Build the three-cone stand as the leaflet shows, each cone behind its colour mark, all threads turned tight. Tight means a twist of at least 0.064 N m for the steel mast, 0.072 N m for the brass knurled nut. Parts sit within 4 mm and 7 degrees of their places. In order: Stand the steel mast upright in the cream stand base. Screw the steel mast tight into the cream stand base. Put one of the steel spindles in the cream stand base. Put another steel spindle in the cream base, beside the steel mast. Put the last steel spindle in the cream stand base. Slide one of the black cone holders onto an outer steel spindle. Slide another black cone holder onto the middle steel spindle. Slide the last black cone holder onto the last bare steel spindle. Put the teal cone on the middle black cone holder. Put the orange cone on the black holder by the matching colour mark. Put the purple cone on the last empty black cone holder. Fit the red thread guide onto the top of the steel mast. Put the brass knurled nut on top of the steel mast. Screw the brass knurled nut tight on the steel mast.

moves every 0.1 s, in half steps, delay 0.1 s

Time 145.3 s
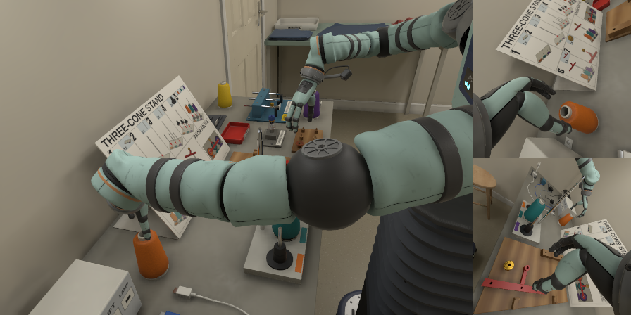C534 R539602444500600499428500431062t513502605i520576605m505577605e613566505 L445609362500600500556500417061t513498605i520424606m505423606e522550313

hold
hold
R503496497 L503494497
L505496494
hold
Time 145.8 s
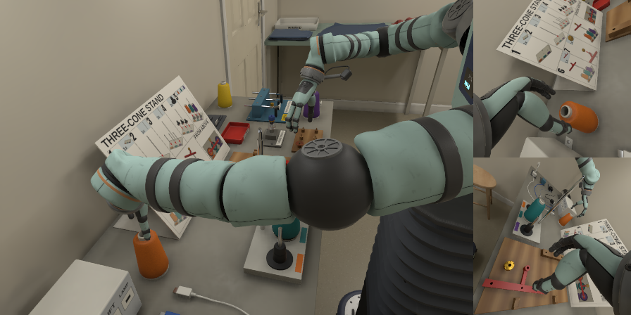C534 R540602444501600499428500431062t513502605i520576605m505577605e613566505 L445609362500600500556500417061t513498605i520424606m505423606e522550313

R501498498 L504496499
hold
hold
L504514501
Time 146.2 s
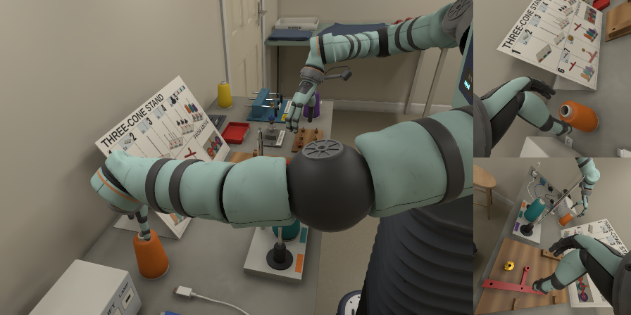C534 R539602444501600499428500431062t513502605i520576605m505577605e613567505 L446609362500600500556500417061t513498605i520424606m505423606e522550312

L504532501
L502542499
L502542499502500499500
L504538499
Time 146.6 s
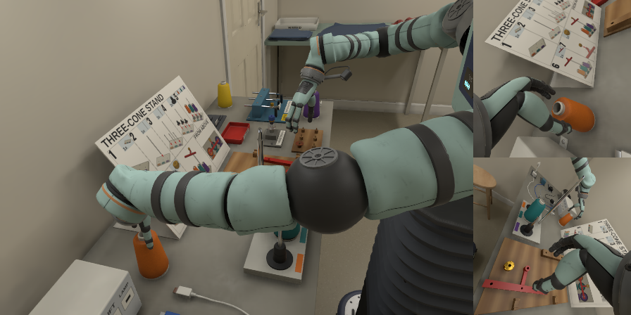C534 R539602444501600499428500431062t513502605i520576605m505577605e613567505 L445617362500600500556500417061t513498605i520424606m505423606e523554316

L504528501
L506514500
hold
hold
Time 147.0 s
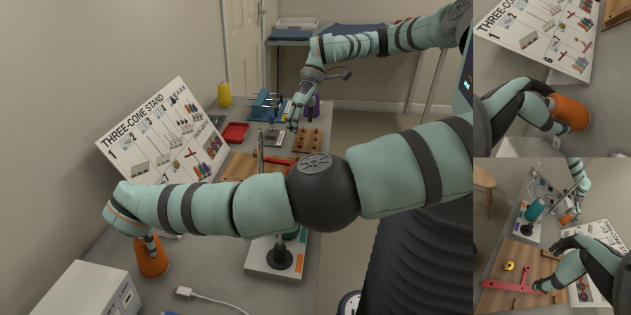C534 R539602444501600499428500431062t513502605i520576605m505577605e613567505 L446623362500600501556500417061t513498605i520424606m505423606e523558320

hold
Lt500497500i500503500m500505500
hold
Lt500497500
L504496499t500497500i500503500m500505500
Lt500497500i500503500m500505500
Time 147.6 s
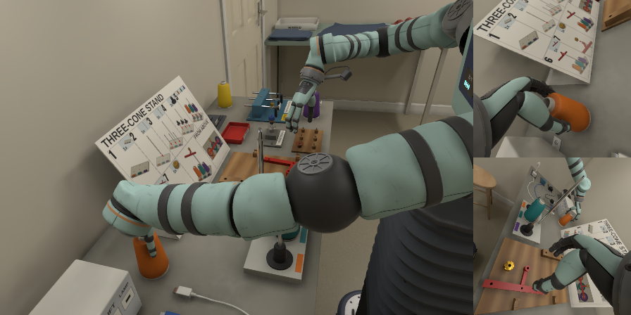C534 R539602444501600499428500431062t513502605i520576605m505577605e613567505 L446623362500600500556500417055t513495605i520427606m505428606e523558320

Lt500497500i500503500m500506500
Lt500497500i500504500m500506500
Lt499497500m500500499
Lt499501500i500504500
Li500505500
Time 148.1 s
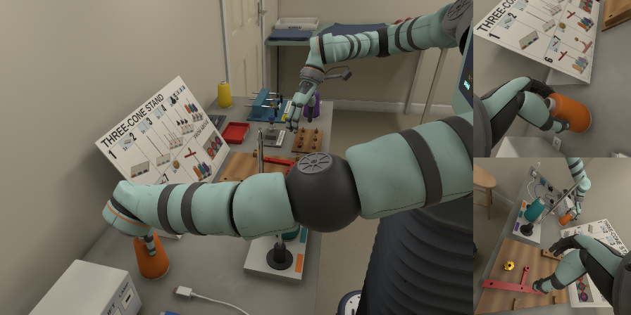C534 R539602444501600499428500431062t513502605i520576605m505577605e613567505 L445623362500600500556500417047t513493605i520431606m505433606e523558320

Li500505500
Lt500498500i500501500m500501500
Lt501492499i499503499m500504499
Lt501486499i499505499m500506499
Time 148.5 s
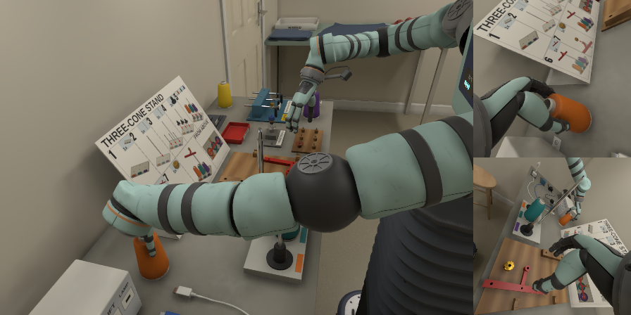C534 R539602444501600499428500431062t513502605i520576605m505577605e613567505 L446623362500600500556500417048t512494605i520434606m505432605e523558320

L506490498t501486499i499506499m500506499
L512480498500502500500t500486499i499509499m500507499
L529470498m500508499
L547464496500502500500e503462422
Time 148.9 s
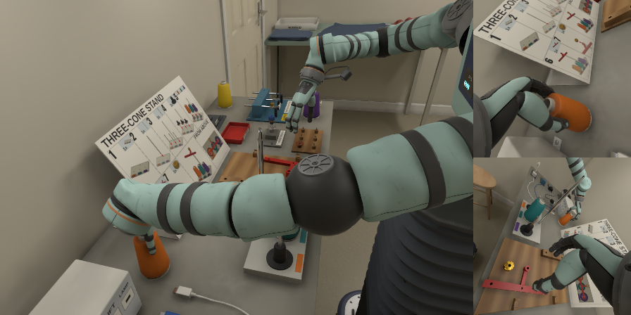C534 R539602444501600499428500431062t513502605i520576605m505577605e613567505 L446621362500600500556500417044t513491605i520434605m505434605e523557317

L565458495500502500500t501486498m500507499
L582452494500502500500
L591448496500504500500
L593448497
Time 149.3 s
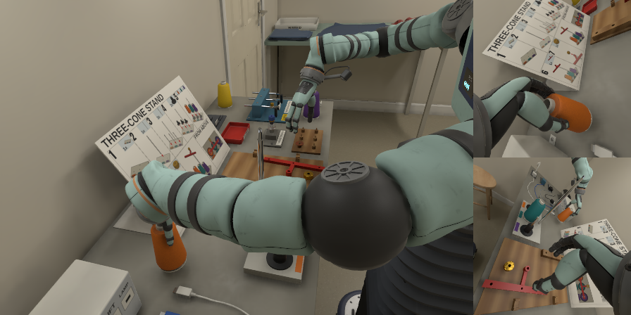C534 R539602444501600499428500431062t513502605i520576605m505577605e613567505 L459613361499600500555500416044t512491605i520435605m505435605e525546298

L591448497501502498500
L591450497501502498500e526446455
L591450497499504498500
L591448497
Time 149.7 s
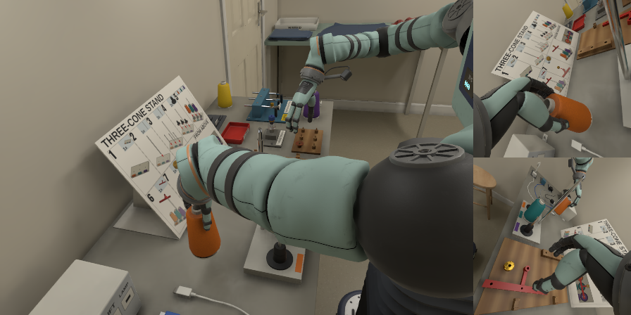C534 R539602444501600499428500431062t513502605i520576605m505577605e613567505 L479603360499600500553501415044t513491604i520435605m505435605e531533285

L592450499499504498500
L592452501
L590462502499504498500
L587474503499506498500
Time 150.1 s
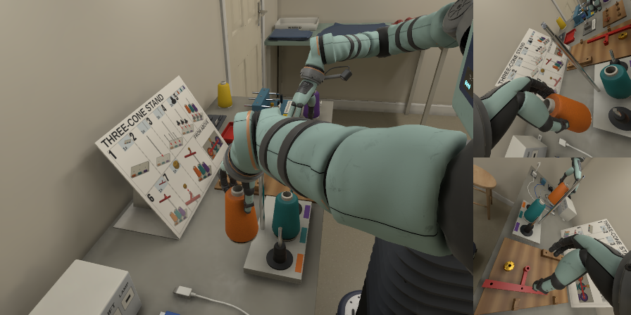C534 R539602444501600499428500431062t513502605i520576605m505577605e613567505 L498593360499600500551500414044t513491604i520435605m505435605e539525276

L574488503
L557500502
L535504500499502498500
L515500500
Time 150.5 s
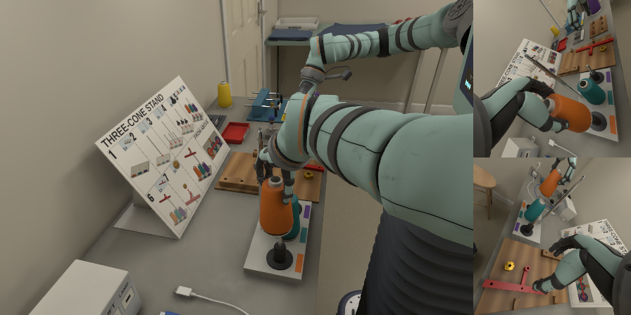C534 R540602444501600499428500431062t513502605i520576605m505577605e613567505 L514590360499600500549500413044t513491604i520435605m505435605e543523272

hold
L502496501
hold
hold
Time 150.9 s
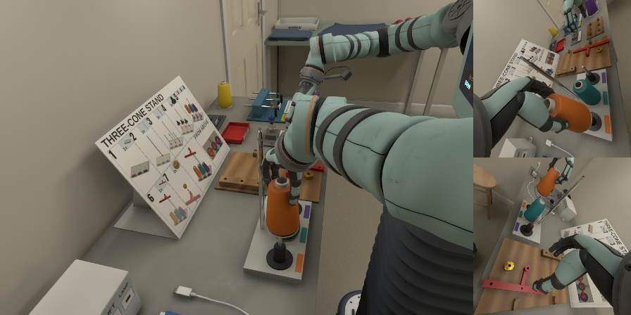C534 R539602444501600499428500431062t513502605i520576605m505577605e613567505 L516591360500600499548499412044t513491604i520435605m505435605e543523272

L502496499
hold
L500498500
hold
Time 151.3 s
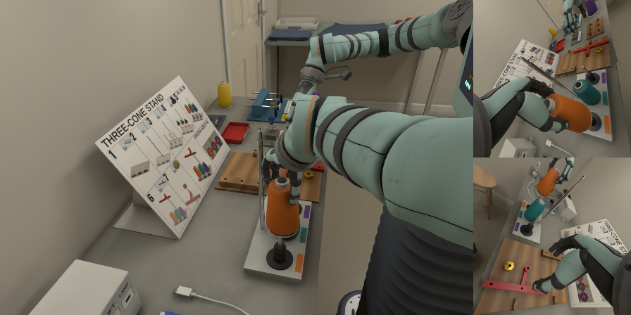C534 R539602444501600499428500431062t513502605i520576605m505577605e613567505 L516591360500600499548499412044t513491604i520435605m505435605e543523272

hold
hold
L501520504501500504500
L502546506502500506500
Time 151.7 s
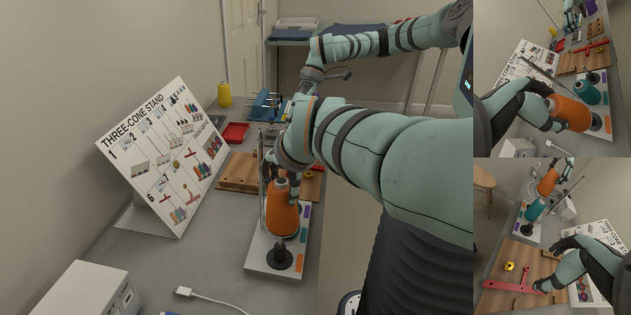C534 R539602444501600499428500431062t513502605i520576605m505577605e613567505 L516591361500600499548499412044t513491604i520435605m505435605e543523272

L504562505501500504500
L503568503
L502570499e486544510
L502564499e489544512
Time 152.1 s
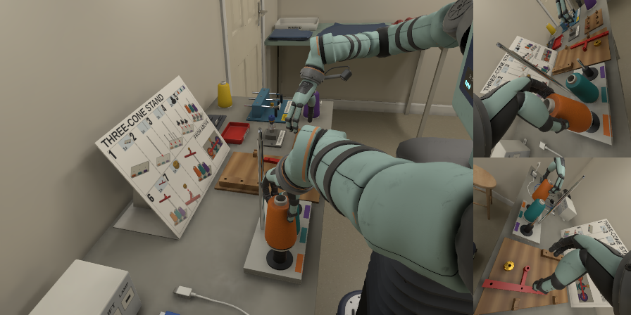C534 R539602444501600499428500431062t513502605i520576605m505577605e613567505 L515604362498600500548501412044t513491604i520435605m505435605e539532274

L502548499e492534509
L504530499
L504514499t500485499i500508499m500507498
hold
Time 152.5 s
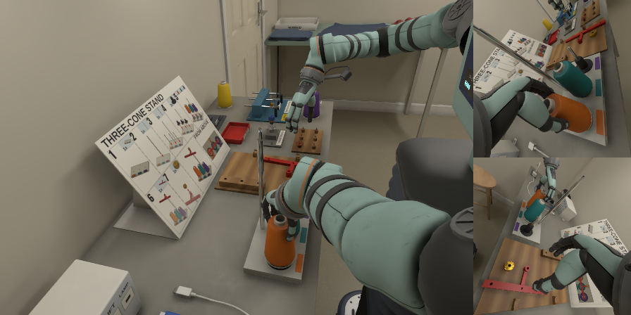C534 R539602444501600499428500431062t513502605i520576605m505577605e613567505 L515616362498600500548501412044t513491604i520435605m505435605e538540276

hold
R509496522 Lt500489499i499506499m500505499
R516494547501504502500 L500494500t500496500i499502500m500502500
R523494570501506502500 L502474499t500501500i500499500m500499500
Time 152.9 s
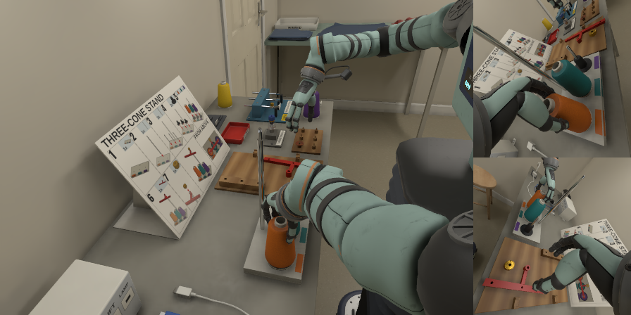C534 R540602446501600500428500431062t513502605i520576605m505577605e614566506 L515617362497600500548501412044t512491605i521435605m505435605e538540276

R528494586500506500500 L504454499t500501500i500498500m500499500
R530492593500508500500 L504452493t500501500i500498500m500498500
R529492596502508499500 L503458482500502500500t500502500i500497500m500497500
R529492596502508499500e557468508 L500458460500504500500t500506500i500491500m500492500
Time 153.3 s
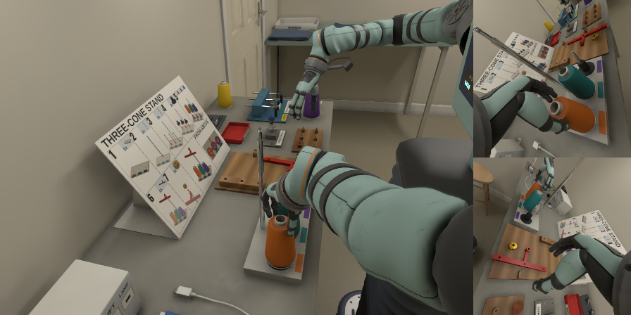C534 R545601463500600499424499435062t513502605i520576605m505577605e628558510 L515609361497600500548501412047t512493605i521433606m505433605e539535274

R528492594500508500500 L499454435500504500500t501506500i500490500m500491500
R528492594502508499500 L500454418499506498500t501503500
R528492594502508499500 L502456410499506498500i499497500
R529494596502508499500 L503466405499506498500
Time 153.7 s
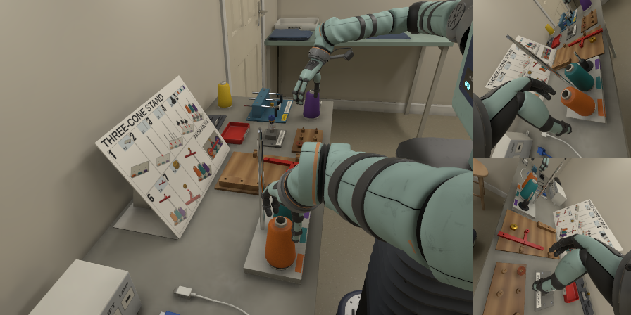C534 R551600485500600500421499439062t513502605i520576605m505577605e640550512 L515600348497600500545501411061t513498605i521424606m506425605e550524266

R531494595502508499500 L503480407499506496500
R528492594502506499500 L502486424499506496500
R527492596502506499500 L502488445
R528494594500508500500 L501492470
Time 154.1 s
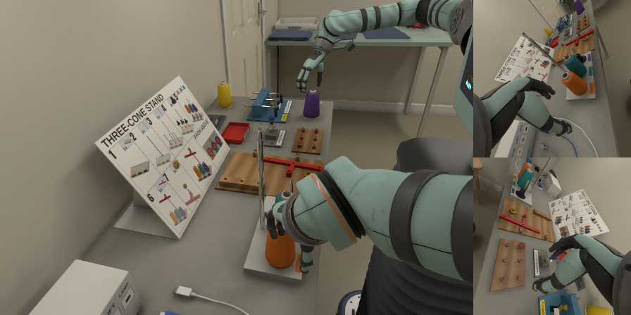C534 R558599506499600500417499444062t513502605i520576605m505577605e647546511 L516595330499600500541501409062t513498605i520423606m505424605e565518258

R528494594500508500500
R528494592502508499500
R525494584502508499500
R521498563
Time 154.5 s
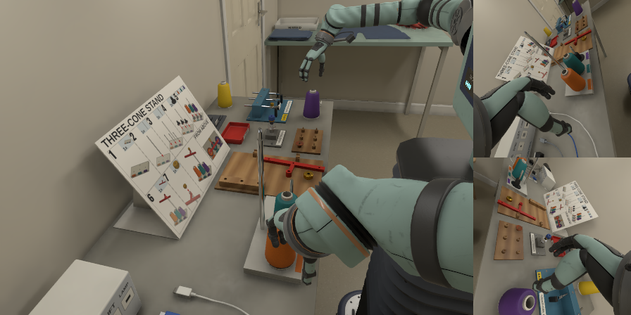C534 R563598527499600500414499448062t513502605i520576605m505577605e648547511 L516594326500600500541500409062t513498605i520423606m505424605e568517257

R514506540501504498500
R507526523
R503546511
R503548503
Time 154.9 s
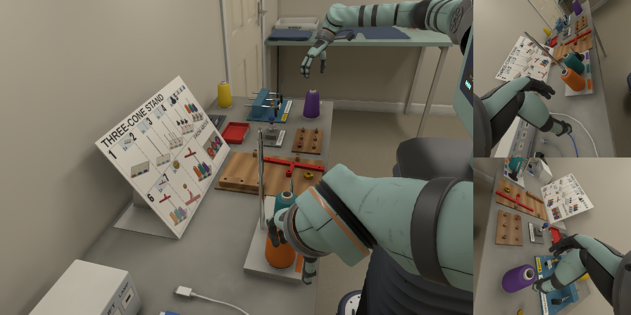C534 R567600538500600500413500451062t513502605i520576605m505577605e645550511 L516594326500600500541500409062t513498605i520423606m505424605e568517257

R502538499
R501520498
L501498498
hold
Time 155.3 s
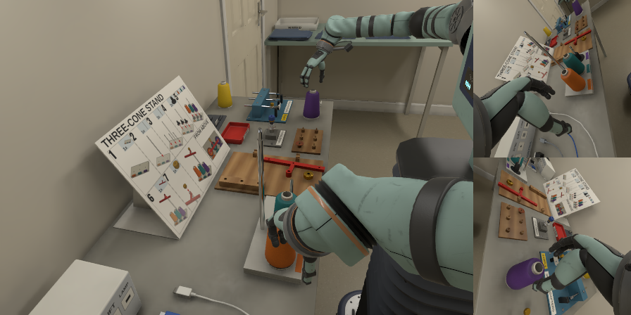C534 R567609539500600500413500451062t513502605i520576605m505577605e644556510 L516594326500600500541500409062t513498605i520423606m505424605e568517257

hold
hold
hold
R501514498
R501532498
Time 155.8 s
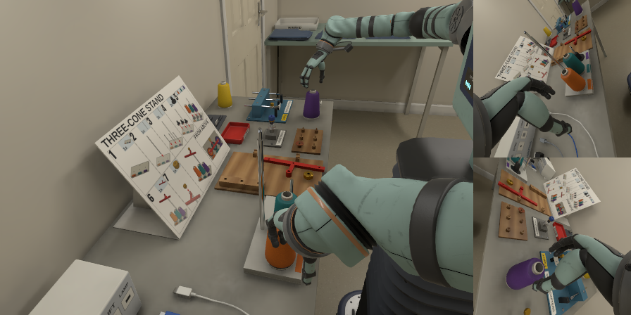C534 R567610538500600500413500451062t513502605i520576605m505577605e644556510 L516594326500600500541500409062t513498605i520423606m505424605e568517257

R501542498
R501544498
R501536498
R501528498
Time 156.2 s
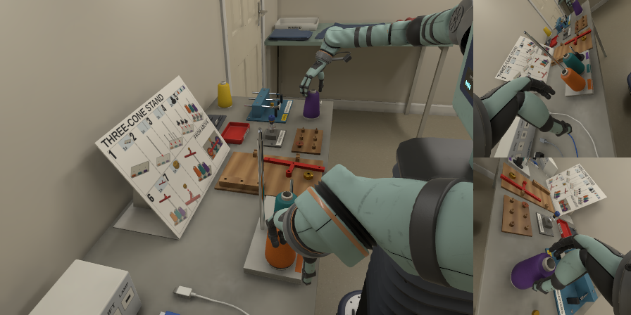C534 R567619538500600500413500451062t513502605i520576605m505577605e642561509 L516594326500600500541500409062t513498605i520423606m505424605e568517257

R501514498
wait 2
Rt500503500i500497500m500497500
R502498499t500505500i500495500m500495500
Ri500495500m500495500
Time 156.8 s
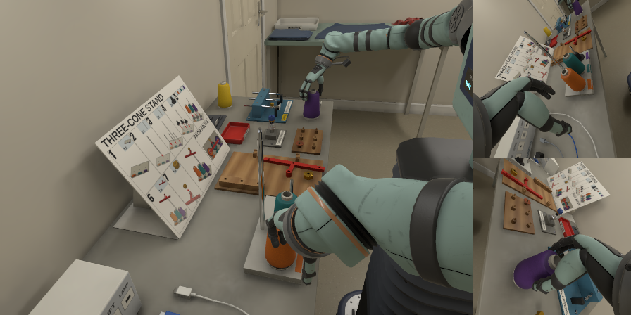C534 R566622538500600500413500451061t513503605i520576605m505576605e641564508 L516594326500600500541500409062t513498605i520423606m505424605e568517257

Rt500505500i500495500m500495500
Rt500504500i500495500m500495500
Rt500504500i500495500m500495500
Rt500504500i500495500m500495500
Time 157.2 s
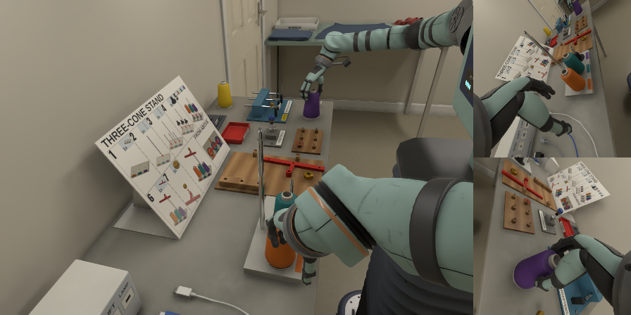C534 R566623538500600500413500451049t513508605i520570605m505570605e641564508 L516594326500600500541500409062t513498605i520423606m505424605e568517257

Rt500499500i499500500m500495500
Rt500504500i499498500m500499500
Rt500510499i499496500m500497499
R504492499t501516498i500493499m500495498
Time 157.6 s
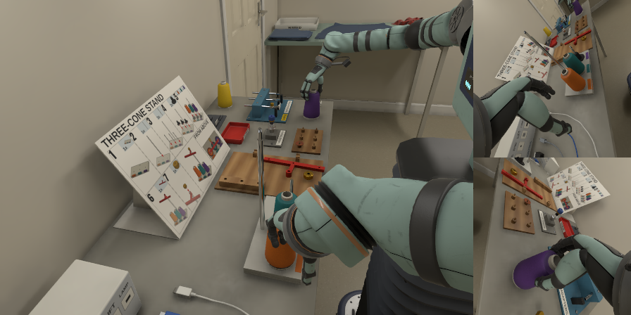C534 R566623538500600500413500451046t513508605i520568605m505567605e641564508 L516594326500600500541500409062t513498605i520423606m505424605e568517257

R502468499
R501440498t501515498i500492499m500493499
R501414498
R501398498
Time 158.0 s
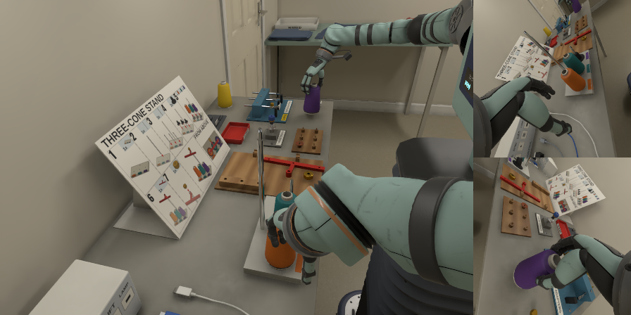C534 R567614538500600500413500451044t513511604i520567605m505567605e643560509 L516594326500600500541500409062t513498605i520423606m505424605e568517257

R501392498i499492499e511432509
R501394498
R501400498
R501410496
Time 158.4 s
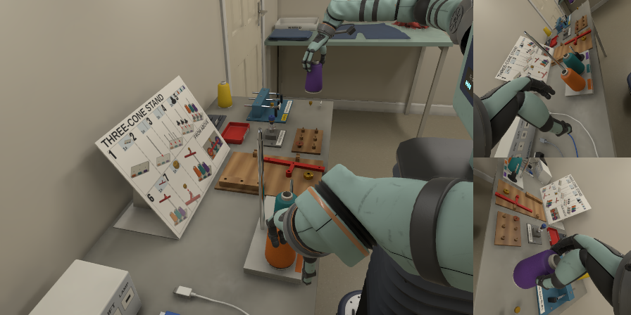C534 R567592538500600500413500451044t513511604i520567605m505567605e646546511 L516594326500600500541500409062t513498605i520423606m505424605e568517257

R498434488
R496458474
R489478451
R483490430
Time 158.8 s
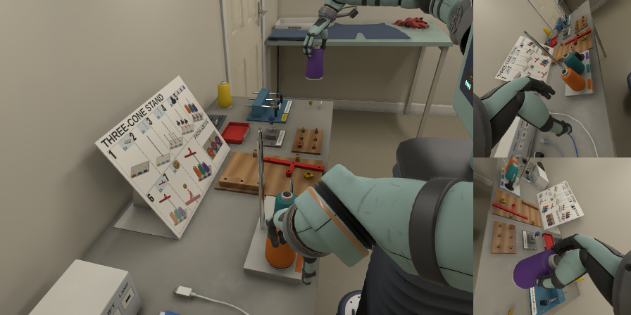C534 R565580534500600500413500451044t513511604i520567605m505567605e647537511 L516594326500600500541500409062t513498605i520423606m505424605e568517257

R480496412
R476500401e507472496
R473500395
R473500395
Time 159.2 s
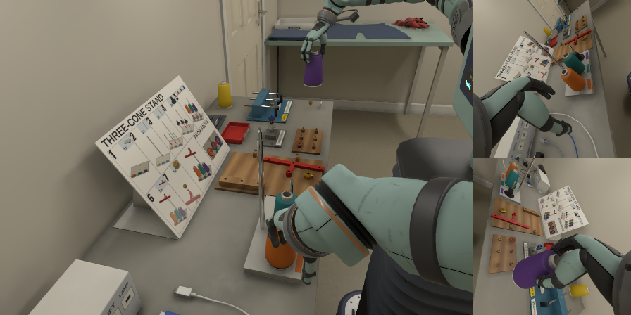C534 R560580515500600501413501451044t513511604i520567605m505567605e649532510 L516594326500600500541500409062t513498605i520423606m505424605e568517257

R473500397
R473500397
R473500397
R473500395
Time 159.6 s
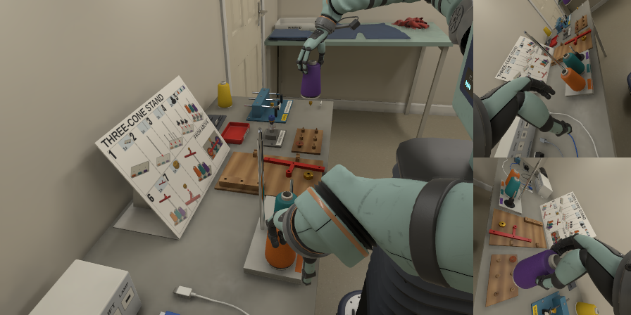C534 R554581492501600501413501451044t513511604i520567605m505567605e646530511 L516594326500600500541500409062t513498605i520423606m505424605e568517257

R473500395
R473500395
R473502395
R471502396
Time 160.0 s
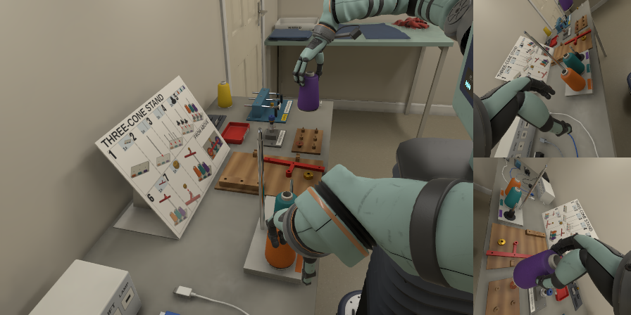C534 R548582470500600501413501451044t513511604i520567605m505567605e635539513 L516594326500600500541500409062t513498605i520423606m505424605e568517257

R473502397
R473502397
R473506397
R474512399e402546461
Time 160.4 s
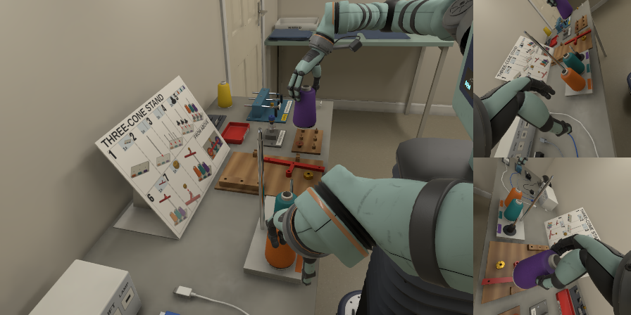C534 R541583447500600501413501451044t513511604i520567605m505567605e616549511 L516594326500600500541500409062t513498605i520423606m505424605e568517257

R474514399e404546452
R472516402
R472516402
R475514403
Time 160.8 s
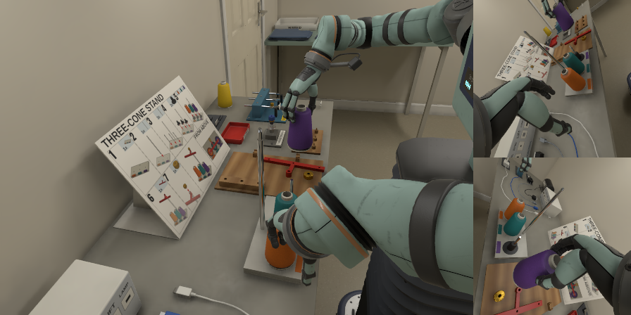C534 R534588425500600501413501451044t513511604i520567605m505567605e594558500 L516594326500600500541500409062t513498605i520423606m505424605e568517257

R475512405
R475510411
R480506429
R486504448e469516453
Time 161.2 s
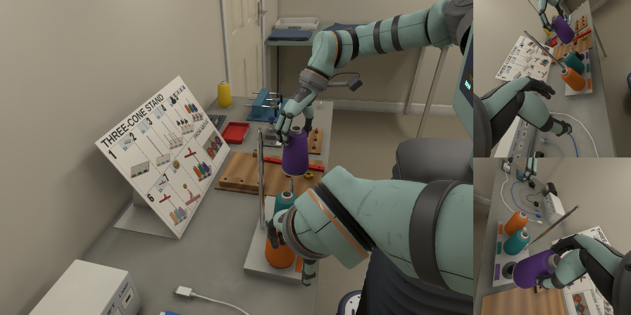C534 R528591404500600501413501451044t513511604i520567605m505567605e577561485 L516594326500600500541500409062t513498605i520423606m505424605e568517257

R496502472
hold
R503496503
hold
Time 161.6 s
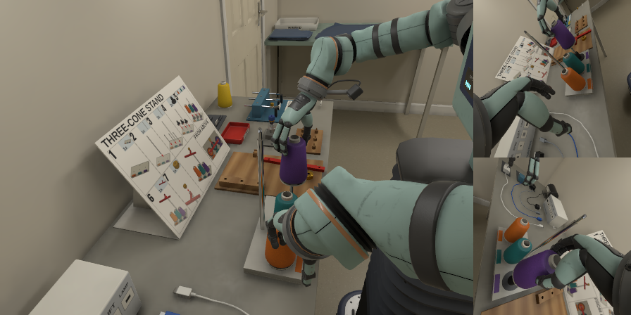C534 R527592399500600500413500451044t513511604i520567605m505567605e573563478 L516594326500600500541500409062t513498605i520423606m505424605e568517257

hold
hold
hold
R501496504
